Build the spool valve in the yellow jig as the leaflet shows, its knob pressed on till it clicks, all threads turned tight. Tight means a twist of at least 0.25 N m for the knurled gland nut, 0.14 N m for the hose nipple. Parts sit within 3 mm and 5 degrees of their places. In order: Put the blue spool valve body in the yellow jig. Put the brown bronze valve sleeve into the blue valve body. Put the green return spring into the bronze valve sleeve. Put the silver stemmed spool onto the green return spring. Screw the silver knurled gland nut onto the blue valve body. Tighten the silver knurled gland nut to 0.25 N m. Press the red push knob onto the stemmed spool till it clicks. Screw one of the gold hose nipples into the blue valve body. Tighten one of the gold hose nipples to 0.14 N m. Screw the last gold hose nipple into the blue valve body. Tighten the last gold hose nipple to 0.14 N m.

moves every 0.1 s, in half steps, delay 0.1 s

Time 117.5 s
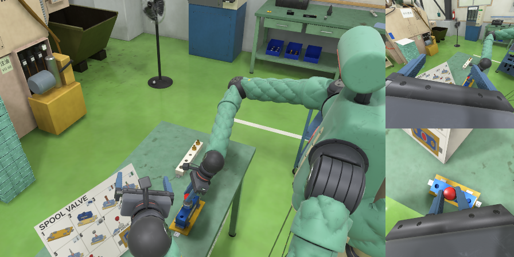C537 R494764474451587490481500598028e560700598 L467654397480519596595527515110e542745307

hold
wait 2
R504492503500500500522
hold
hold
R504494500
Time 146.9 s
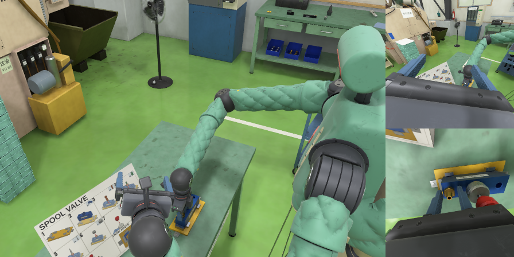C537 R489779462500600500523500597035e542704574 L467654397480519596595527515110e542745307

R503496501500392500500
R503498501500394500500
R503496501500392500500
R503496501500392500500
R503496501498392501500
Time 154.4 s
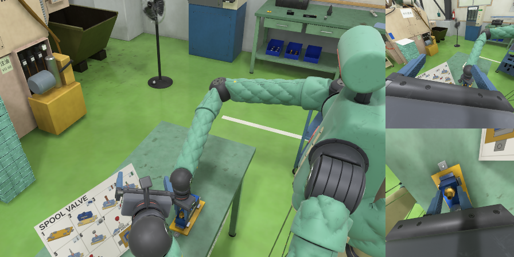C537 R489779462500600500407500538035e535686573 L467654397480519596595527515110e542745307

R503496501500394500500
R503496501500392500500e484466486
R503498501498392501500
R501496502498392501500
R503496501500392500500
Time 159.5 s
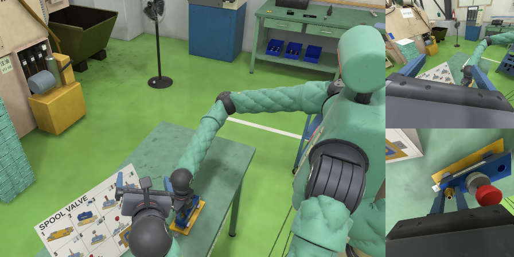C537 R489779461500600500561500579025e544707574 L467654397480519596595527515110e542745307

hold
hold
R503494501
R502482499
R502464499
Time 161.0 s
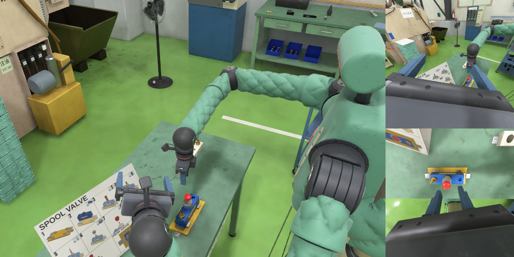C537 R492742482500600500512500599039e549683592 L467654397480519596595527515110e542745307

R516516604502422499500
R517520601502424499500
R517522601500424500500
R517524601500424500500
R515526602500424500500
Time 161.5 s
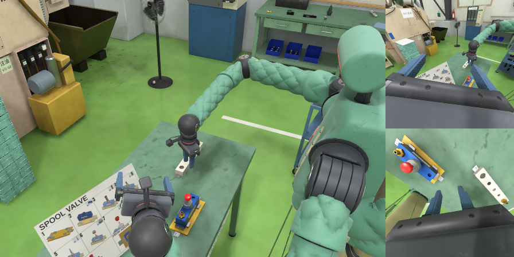C537 R496748511500600500443500582039e567677611 L467654397480519596595527515110e542745307

R516528604500422500500e564488544
R517528601501424502500e562488538
R516530599501424502500e560488535
R517532601500424500500e558490531
R517532601500424500500
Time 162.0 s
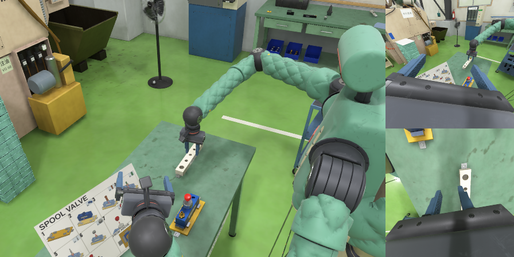C537 R500757541500600500402500518039e590672625 L467654397480519596595527515110e542745307

R515532602500424500500
R515532597500426500500
R515532600500424500500
R516534599501426502500e541494515
R517534601501424502500
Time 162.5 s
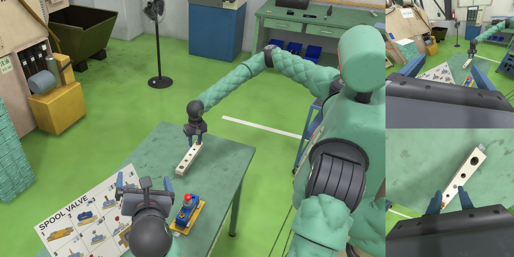C537 R504767568500600500414500449039e606671632 L467654397480519596595527515110e542745307

R515532596500428500500
R515532591500432500500
R512526577501440502500
R510518555501458502500
R507510532502476499500
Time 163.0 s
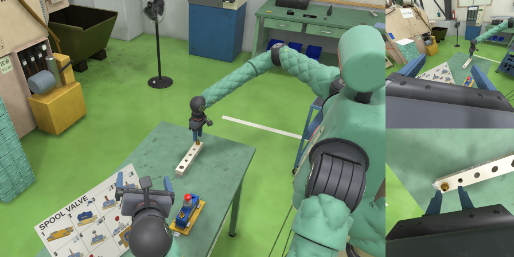C537 R507775590500600500454499411039e615671634 L467654397480519596595527515110e542745307

R505504513502488499500
R502498504
hold
hold
hold
hold
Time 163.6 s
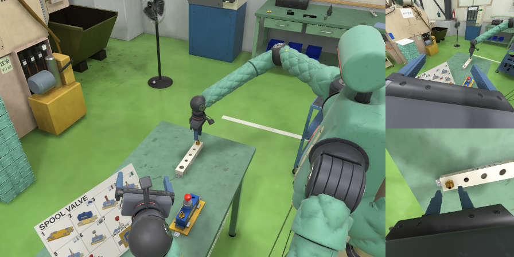C537 R507776591500600500459500409039e616671634 L467654397480519596595527515110e542745307

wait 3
R504510500
R504522500e487508496
R504536500498502501500e481512494
R502542499e480522492
R504540498
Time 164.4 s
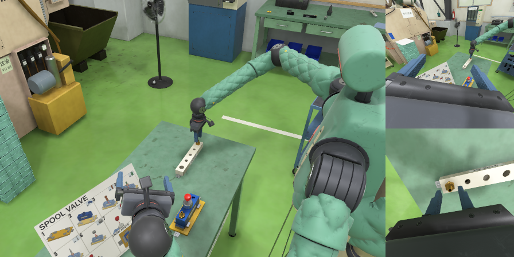C537 R507782591500600500458500409039e614674634 L467654397480519596595527515110e542745307

R502526499501500502500
R504514500
hold
hold
R503496501500500500481
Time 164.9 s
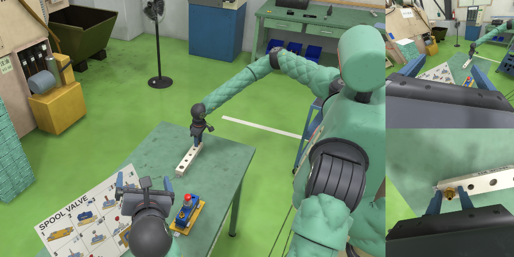C537 R508787591500600500458500409039e613676633 L467654397480519596595527515110e542745307

hold
hold
hold
hold
hold
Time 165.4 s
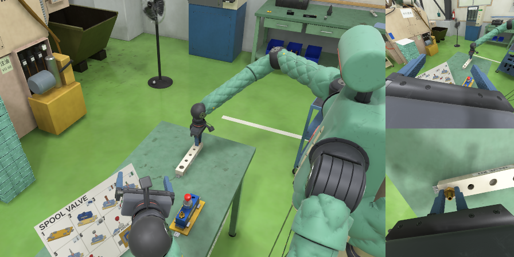C537 R508787591500600500458500409023e613675633 L467654397480519596595527515110e542745307

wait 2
R503486501500500500505
R502470499
R501444493500498500500
R502428481500494500500
R499430453500488500500
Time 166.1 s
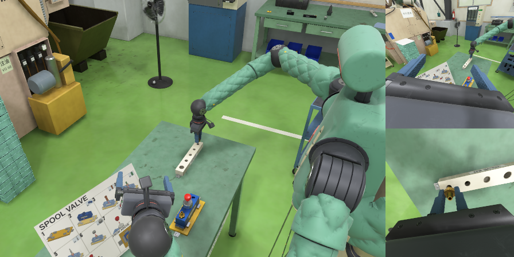C537 R508779590500600500459500409023e615673634 L467654397480519596595527515110e542745307

R496446426500480500500e465482493
R495470406500474500500e445494485
R495488397500472500500e436502480
R496498394500472500500
R496496394500470500500
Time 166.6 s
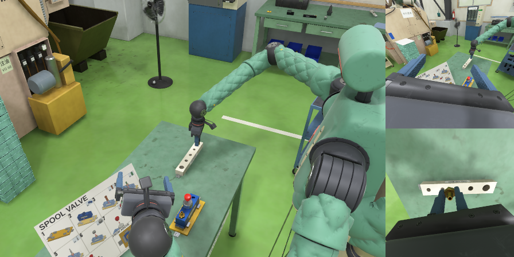C537 R506770568500600500479500402023e607669632 L467654397480519596595527515110e543745307

R497498396498470501500
R498498398498472501500
R497498396500472500500e422508465
R496496394500472500500e417506459
R494496395500472500500e420510457
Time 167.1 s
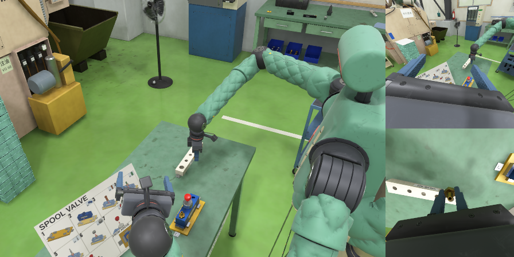C537 R504770539500600500507500400023e590671625 L468654397480519596595527515110e542745307

R495498397498472501500e423512454
R499498400498472501500
R499496395500470500500
R495496397500472500500
R494496400500474500500
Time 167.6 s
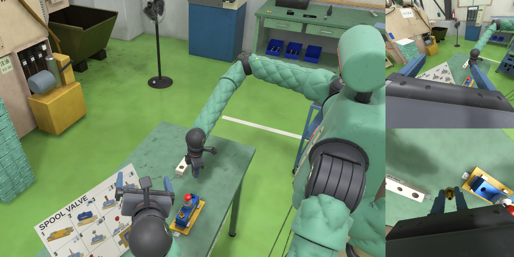C537 R503770511500600500533500406023e569673613 L467654397480519596595527515110e542745307

R498498407498474501500
R499498418498476501500
R499496440500482500500
R499496462500490500500
R502496486
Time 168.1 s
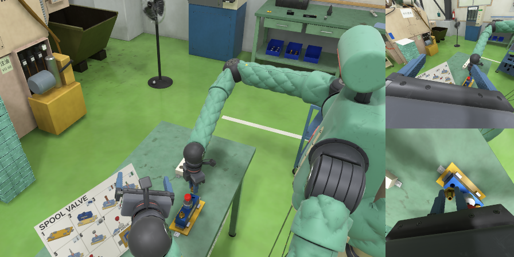C537 R501770489500600500552500414023e553676598 L467654397480519596595527515110e542745307

hold
hold
hold
hold
hold
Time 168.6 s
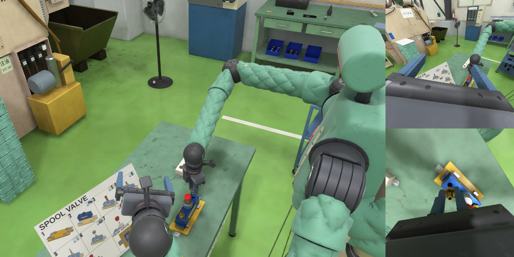C537 R501770488500600500552500415023e552676597 L467654397480519596595527515110e542745307

hold
hold
hold
R503508501
R504520500
R505524502
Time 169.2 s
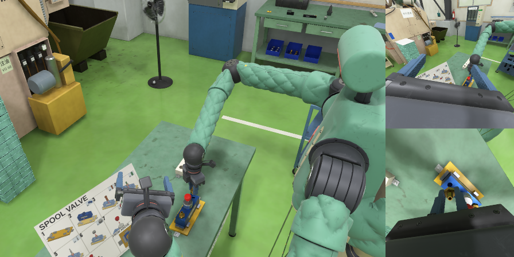C537 R501771488500600500552500415023e552678597 L467654397480519596595527515110e542745307

R504522503
R503516501
R502512499
R503510501
R503508501
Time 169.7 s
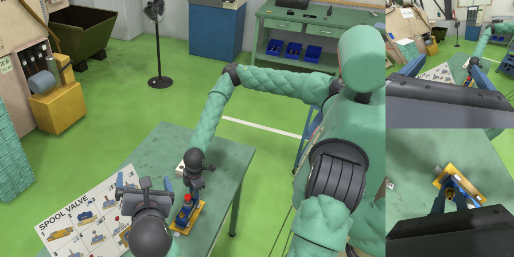C537 R501777488500600500552500415023e552681596 L467654397480519596595527515110e542745307

R503504501
hold
hold
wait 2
R503500501500542500500
R503500501500588500500
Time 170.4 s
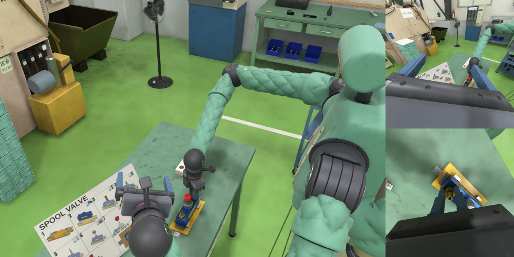C537 R501778488500600500552500415023e552681596 L467654397480519596595527515110e542745307

R503500501500606500500
R503500501500606500500e510538497
R503500501500608500500
R503500501500606500500
R503500501499608498500
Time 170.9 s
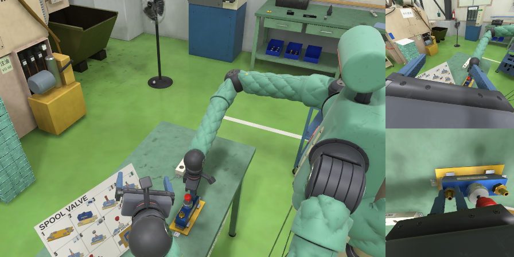C537 R501778488499600500465500406023e556691597 L467654397480519596595527515110e542745307

R503500501499606498500
R503500501500608500500
R503500501500608500500
R503500501500608500500
R503500501500606500500
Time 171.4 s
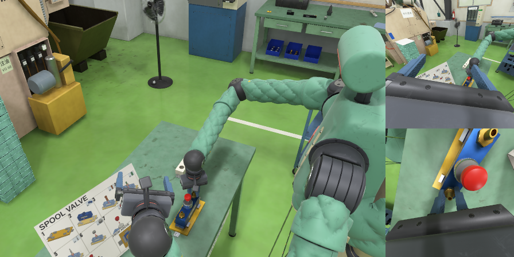C537 R501778488499600500401500488023e562706597 L467654397480519596595527515110e542745307

R504498503497606499500
R504498503497604499500
R504498503500604500500
R504496503500606500500
R504496503499608498500
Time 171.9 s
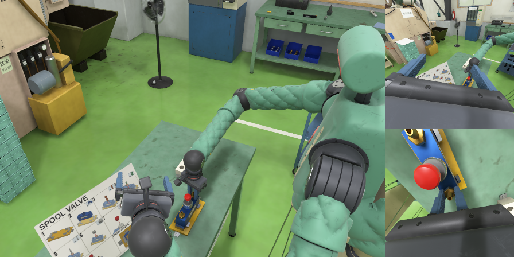C537 R501778488499600500428499570023e568716595 L467654397480519596595527515110e542745307

R504496503499608498500
R504496503499608498500
R504496503499606498500
R504496503499606498500
R504496503500604500500
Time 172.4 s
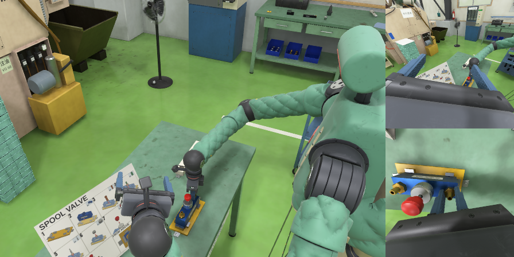C537 R501778488500600500521500598023e575731590 L467654397480519596595527515110e542745307

R504496503500606500500
R504496503499606498500
R504496503499606498500
R504496503500598500500
R504496503500562500500
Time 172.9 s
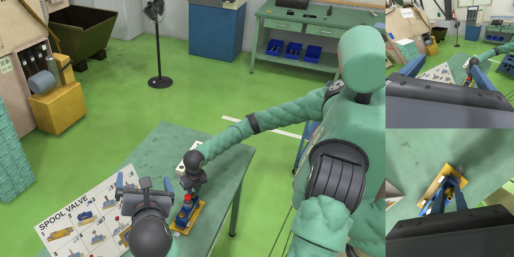C537 R501778488500600500593500537023e583746582 L467654397480519596595527515110e542745307

R504496503500522500500
hold
hold
R504496503500498500512
hold
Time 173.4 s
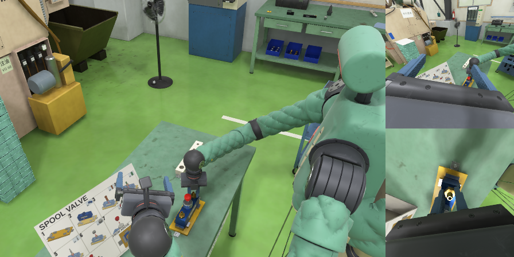C537 R501778488500600500600500509023e585750578 L467654397480519596595527515110e542745307

hold
hold
R502498499500492500500
R501498497500456500500
R502498499500416500500
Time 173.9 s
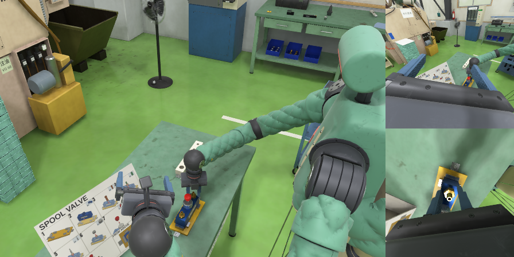C537 R501778488500600500599500516035e585750579 L467654397480519596595527515110e542745307

R503496501500396500500
R503496501498394501500
R503496501498392501500
R503496501501392502500
R503496501501392502500
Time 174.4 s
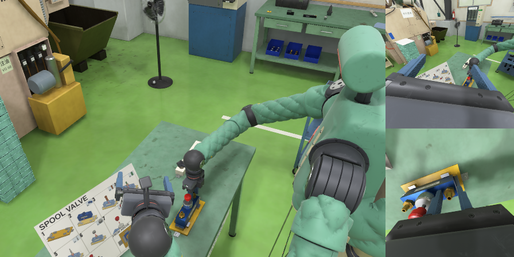C537 R501778488500600500543500590035e577735588 L467654397480519596595527515110e542745307

R503496501500392500500
R503498501500394500500
R502498499500394500500
R502496499500394500500
R503496501500392500500
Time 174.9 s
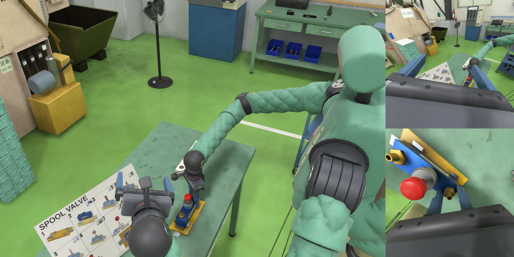C537 R501778488500600501446499584035e570721594 L467654397480519596595527515110e542745307

R503496501498396501500
R504496500498396501500
R503496501500392500500
R503496501500392500500
R502496499500394500500
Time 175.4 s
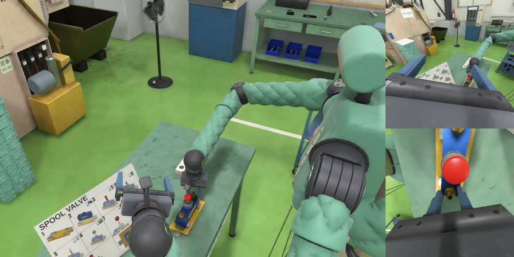C537 R501778488500600500400500500035e563707597 L467654397480519596595527515110e542745307

R503498501500394500500
R503498501500394500500
R503496501500392500500e474452497
R503496501501392502500
R503496501501392502500
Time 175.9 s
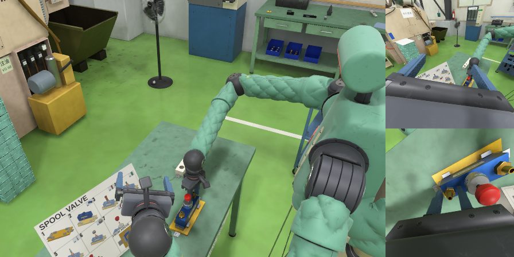C537 R501778488500600500447500415035e557695597 L467654397480519596595527515110e542745307

R503498501500394500500
R503498501500392500500
R503496501500392500500
R503496501500402500500
R503496501500438500500
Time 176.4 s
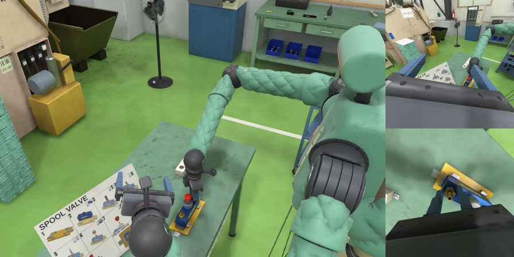C537 R501778488500600500543500410035e552683596 L467654397480519596595527515110e542745307

R503498501500478500500
hold
R503498501500500500484
hold
hold
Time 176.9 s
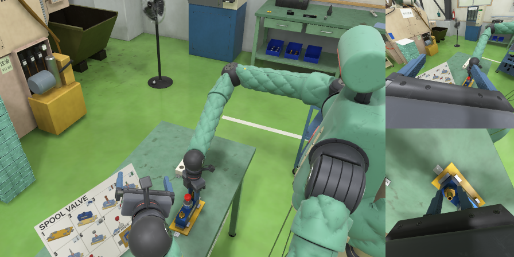C537 R501778488500600500559500419035e551680596 L467654397480519596595527515110e542745307

hold
hold
hold
R503496501500508500500
R503496501500544500500
R503496501500584500500
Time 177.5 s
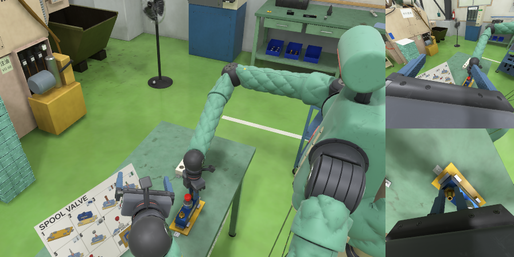C537 R501778488500600500554500416023e551680596 L467654397480519596595527515110e542745307

R503496501500604500500
R503496501500606500500
R503496501500604500500e513540500
R503496501500606500500
R503496501500606500500
